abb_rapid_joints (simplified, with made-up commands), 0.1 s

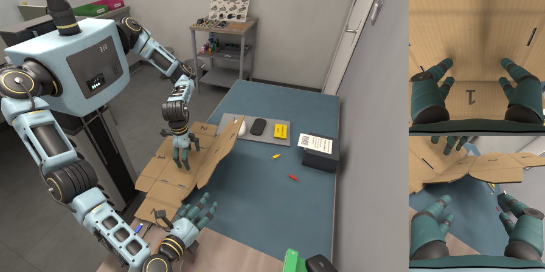R joints 42 22 -8 31 96 -96 -71, 555 -207 872, 8 97 -23, 61 14 78, 83, tips 19 -50 131, 19 50 131, -19 50 131, -19 -50 131. L joints 46 14 -70 98 41 -98 -17, 415 -5 833, 13 1 -99, -3 100 1, 79, tips 20 48 132, 19 -48 132, -19 -51 131, -19 50 131. Torso joints 712. Base. Camera 725 -505 1467, -32 67 -67, 92 38 -6
T_ROB_R: MoveAbsJ [42.0,21.8,-7.6,31.4,96.3,-96.4,-70.9], v10, fine, tool0;
T_ROB_R: g_MoveTo 83.4;
T_ROB_R: Set_thumb [18.7,-50.0,131.2];
T_ROB_R: Set_index [18.6,49.5,131.1];
T_ROB_R: Set_middle [-18.6,50.2,131.1];
T_ROB_R: Set_ring [-18.6,-49.9,130.9];
T_ROB_L: MoveAbsJ [46.1,14.0,-70.5,97.9,41.0,-98.1,-17.1], v10, fine, tool0;
T_ROB_L: g_MoveTo 78.9;
T_ROB_L: Set_thumb [19.6,47.6,131.5];
T_ROB_L: Set_index [18.6,-47.6,131.6];
T_ROB_L: Set_middle [-18.6,-50.7,131.0];
T_ROB_L: Set_ring [-18.6,49.9,130.8];
Set_torso [712.2];
Set_base [0.0,0.0,0.0];

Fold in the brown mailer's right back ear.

T_ROB_R: MoveAbsJ [36.9,23.5,-5.6,38.6,97.7,-98.3,-78.9], v300, fine, tool0;
T_ROB_R: g_MoveTo 83.6;
T_ROB_R: Set_thumb [18.7,-50.3,131.3];
T_ROB_R: Set_index [18.6,49.8,131.1];
T_ROB_R: Set_middle [-18.6,50.0,130.8];
T_ROB_R: Set_ring [-18.6,-50.2,130.9];
T_ROB_L: MoveAbsJ [46.1,14.9,-67.4,91.0,47.5,-96.9,-23.8], v300, fine, tool0;
T_ROB_L: g_MoveTo 83.3;
T_ROB_L: Set_thumb [18.8,49.7,130.5];
T_ROB_L: Set_index [18.6,-49.4,131.0];
T_ROB_L: Set_middle [-18.6,-51.0,130.6];
T_ROB_L: Set_ring [-18.6,49.6,130.8];
